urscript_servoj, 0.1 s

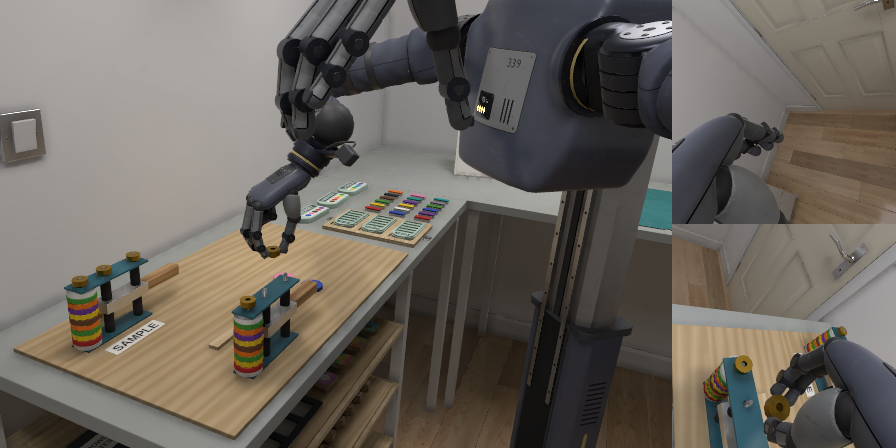R joints 71 40 -94 127 32 -81 84, 453 -86 1058, 0 0 -100, 99 13 0, 18, tips 15 30 124, 23 64 125, 6 63 126, -10 43 56, -22 42 51. L joints 70 74 -30 107 79 -98 25, 480 414 1362, 0 0 -100, -100 0 0, 96, tips 15 12 123, 21 -106 124, 4 -106 125, -13 -107 122, -28 -104 102. Torso joints 871. Camera 623 767 1423, -29 -89 -35, -96 29 4
servoj([1.2361, 0.7017, -1.6359, 2.2084, 0.5572, -1.4092, 1.4693]) # right
rq_move(207) # right
set_thumb([0.015, 0.030, 0.124]) # right
set_index([0.023, 0.064, 0.125]) # right
set_middle([0.006, 0.063, 0.126]) # right
set_ring([-0.010, 0.043, 0.056]) # right
set_little([-0.022, 0.042, 0.051]) # right
servoj([1.2241, 1.2984, -0.5232, 1.8736, 1.3740, -1.7059, 0.4329]) # left
rq_move(0) # left
set_thumb([0.015, 0.012, 0.123]) # left
set_index([0.021, -0.106, 0.124]) # left
set_middle([0.004, -0.106, 0.125]) # left
set_ring([-0.013, -0.107, 0.122]) # left
set_little([-0.028, -0.104, 0.102]) # left
set_torso([0.871])

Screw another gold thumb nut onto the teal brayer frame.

servoj([1.2316, 0.6905, -1.6405, 2.1581, 0.5544, -1.3264, 1.4001]) # right
rq_move(247) # right
set_thumb([0.016, 0.041, 0.122]) # right
set_index([0.023, 0.059, 0.124]) # right
set_middle([0.006, 0.057, 0.123]) # right
servoj([1.2254, 1.2980, -0.5231, 1.8747, 1.3742, -1.7075, 0.4344]) # left
